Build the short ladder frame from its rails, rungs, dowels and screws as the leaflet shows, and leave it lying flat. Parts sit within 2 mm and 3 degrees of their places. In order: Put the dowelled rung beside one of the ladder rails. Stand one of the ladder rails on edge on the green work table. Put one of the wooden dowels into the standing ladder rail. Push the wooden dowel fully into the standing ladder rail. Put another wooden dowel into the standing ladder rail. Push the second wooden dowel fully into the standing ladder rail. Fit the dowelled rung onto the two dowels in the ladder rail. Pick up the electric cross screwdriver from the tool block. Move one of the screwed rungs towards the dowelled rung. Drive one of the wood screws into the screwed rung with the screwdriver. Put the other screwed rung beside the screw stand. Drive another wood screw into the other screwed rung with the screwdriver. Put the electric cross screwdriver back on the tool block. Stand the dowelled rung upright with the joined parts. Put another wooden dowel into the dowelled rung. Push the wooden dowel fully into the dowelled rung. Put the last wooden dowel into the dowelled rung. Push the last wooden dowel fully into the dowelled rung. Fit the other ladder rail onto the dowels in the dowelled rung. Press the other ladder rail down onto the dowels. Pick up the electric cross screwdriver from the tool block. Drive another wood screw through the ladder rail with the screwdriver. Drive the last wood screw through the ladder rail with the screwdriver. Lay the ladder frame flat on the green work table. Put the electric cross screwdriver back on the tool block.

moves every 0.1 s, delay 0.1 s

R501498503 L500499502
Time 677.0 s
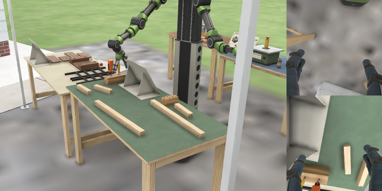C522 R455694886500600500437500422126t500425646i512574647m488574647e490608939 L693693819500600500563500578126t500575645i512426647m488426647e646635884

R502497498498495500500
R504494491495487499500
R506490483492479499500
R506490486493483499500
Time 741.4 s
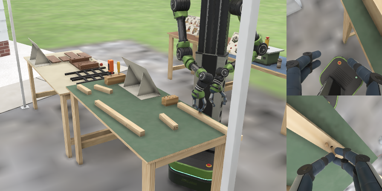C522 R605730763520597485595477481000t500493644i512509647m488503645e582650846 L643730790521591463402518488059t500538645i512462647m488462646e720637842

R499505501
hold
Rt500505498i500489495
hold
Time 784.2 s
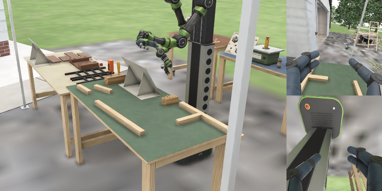C522 R568740995529594518436505577059t500461645i512538646m488537646e604643999 L517626795556514418418499443066t500542646i512459647m488459647e574635892

B500473500
B500468501
B500464501
B499459501
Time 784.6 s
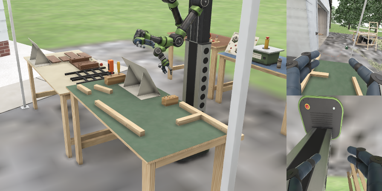C522 R561740999530594518436506577059t500461645i512538646m488537646e597643999 L510625807556514418418499443066t500542646i512459647m488459647e567635903

B499455500
B500451501
B500448501
B500444501
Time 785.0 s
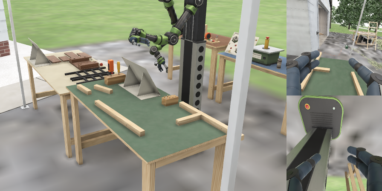C522 R551740999529594518436506576059t500461645i512538646m488537646e587643999 L500625824556514419418499443066t500542646i512459647m488459647e557635920

B500440501
B500437501
B499435501
B499433501
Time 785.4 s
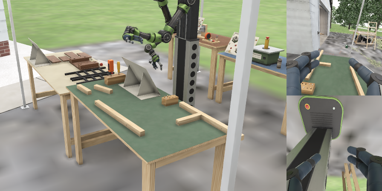C522 R537740999530594518436506576059t500461645i512538646m488537646e573643999 L487626845557514419418499443066t500542646i512459647m488459647e544635942

B500431501
B500429501
B500428501
B499427501
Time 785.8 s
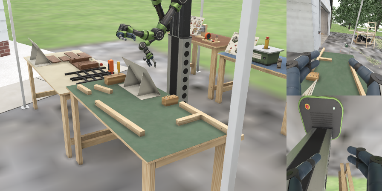C522 R522740999529594518435506576059t500461645i512538646m488537646e557643999 L472626870557514419418499443066t500542646i512459647m488459647e528635967

B499427501
B500426501
B500426501
B500427502
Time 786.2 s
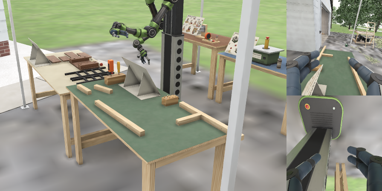C522 R505740999529594518435506576059t500461645i512538646m488537646e541643999 L456625896557514419418499442066t500542646i512459647m488459647e512635993

B499429502
B500430501
B500431501
B500433501
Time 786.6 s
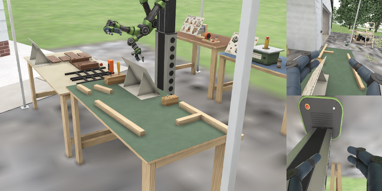C522 R489740999529594518435506576059t500461645i512538646m488537646e525643999 L441625921557513419419499442066t500542646i512459647m488459647e497635999

B499435501
B499438501
B500441501
B500445501
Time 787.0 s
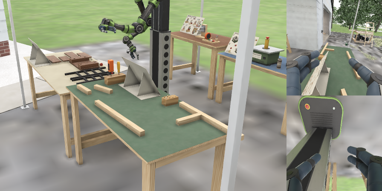C522 R475740999529594518435506575059t500461645i512538646m488537646e511643999 L427625943558513419419499442066t500542646i512459647m488459647e483635999

R501499499 L502500499 B500448501
B499452501
B500456500
B500460500
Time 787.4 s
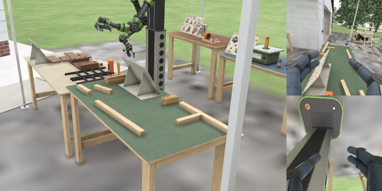C522 R464740999529594518434506575059t500461645i512538646m488537646e499643999 L417625960558513420419499442066t500542646i512459647m488459647e472635999

B500465501
B499469501
B500474500
B500479500
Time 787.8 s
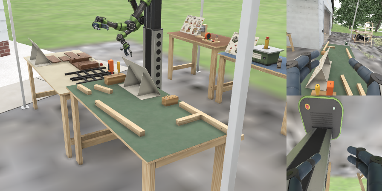C522 R457740999529594518434506575059t500461645i512538646m488537646e492643999 L410625971558513420419499441066t500542646i512459647m488459647e465635999

B500485500
B500489500
hold
hold
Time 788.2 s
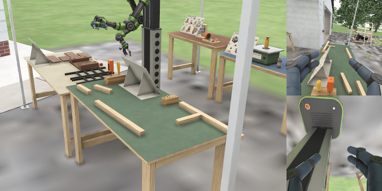C522 R454740999529594518434506575059t500461645i512538646m488537646e489643999 L407625975558513420419499441066t500542646i512459647m488459647e463635999

hold
hold
hold
hold
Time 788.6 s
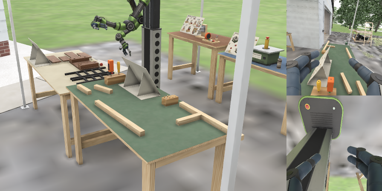C522 R454740999529594518434506575059t500461645i512538646m488537646e490643999 L407625974558514420419499441066t500542646i512459647m488459647e463635999

hold
R500501501 L501500501
R501504500e500504500 L501503501e499504500
R501508500e500509500 L502508500e499508500
